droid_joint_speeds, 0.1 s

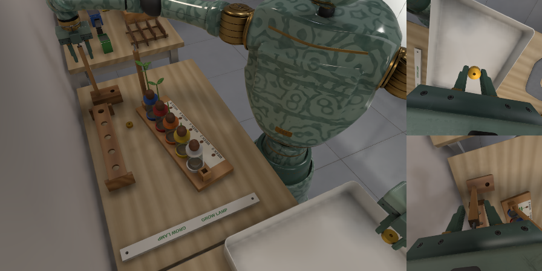R joints 108 93 -87 54 125 -122 -52, 300 -757 232, 0 0 -100, -82 57 0, 44. L joints 103 63 -80 113 141 -126 67, 450 307 261, 0 0 -100, 46 89 0, 27. Torso joints 279. Base. Camera 824 99 821, -55 -35 -76, -53 85 -1

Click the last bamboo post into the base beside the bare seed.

[0.00, -0.02, -0.01, -0.03, 0.00, 0.01, -0.02, 0.60, 0.00, 0.00, 0.00, 0.00, 0.00, 0.00, 0.00, 0.83, 0.000, 0.000, 0.000, 0.00]
